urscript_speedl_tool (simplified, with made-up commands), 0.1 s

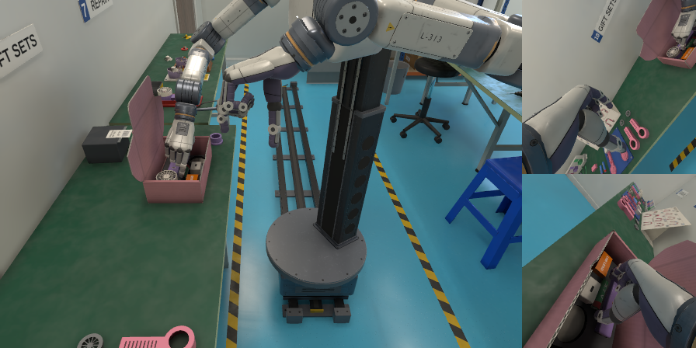R -235 630 882, -17 98 0, -1 0 -100, 48, tips 14 4 124, 15 90 125, 6 43 74, -10 41 64, -22 40 58. L -30 279 488, -22 94 -26, 95 14 -29, 51, tips 15 6 125, 21 -77 126, 6 -44 74, -10 -40 66, -21 -39 60. Camera 671, 0 60 80, 100 0 0

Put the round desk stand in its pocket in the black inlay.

right: speedl(in_tool([-0.022, -0.001, -0.103, 0.00, 0.00, 0.00]), a=5)
right: rq_move(127)
right: set_thumb([0.000, 0.000, 0.000])
right: set_index([0.000, 0.000, 0.000])
right: set_middle([0.000, 0.000, 0.000])
right: set_ring([0.000, 0.000, 0.000])
right: set_little([0.011, -0.007, 0.016])
left: speedl(in_tool([0.000, 0.000, 0.000, 0.00, 0.00, 0.00]), a=5)
left: rq_move(118)
left: set_thumb([0.000, 0.000, 0.000])
left: set_index([0.000, 0.000, 0.000])
left: set_middle([0.000, 0.000, 0.000])
left: set_ring([0.000, 0.000, 0.000])
left: set_little([0.000, 0.000, 0.000])
